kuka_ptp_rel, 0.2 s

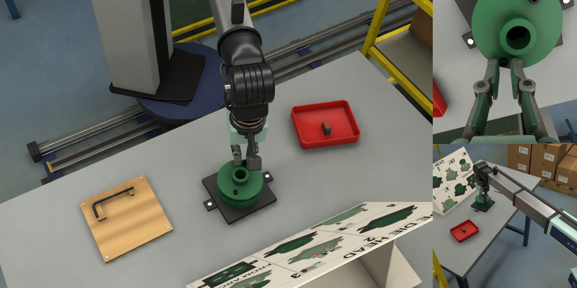R joints 66 92 191 191 0 -92 1, 387 -770 76, 0 0 -100, -93 -38 0, 14. Torso joints 650. Base. Camera 461 -1328 944, -13 55 -83, 97 24 1

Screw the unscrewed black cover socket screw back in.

PTP_REL {A1 0.23, A2 0.00, A3 0.9, A4 0.8, A5 -0.03, A6 0.01, A7 -25.49}
